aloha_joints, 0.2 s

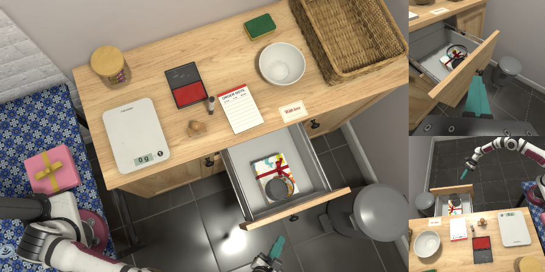R joints 37 70 58 -98 -61 -95, 582 -222 797, 66 40 -64, 52 -86 -1, 0. Camera 389 -82 1882, 8 22 -97, 94 -34 0
[0.649, 1.226, 1.019, -1.706, -1.063, -1.666, 0.00]

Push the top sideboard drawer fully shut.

[0.618, 1.280, 1.067, -1.622, -0.977, -1.810, 0.00]
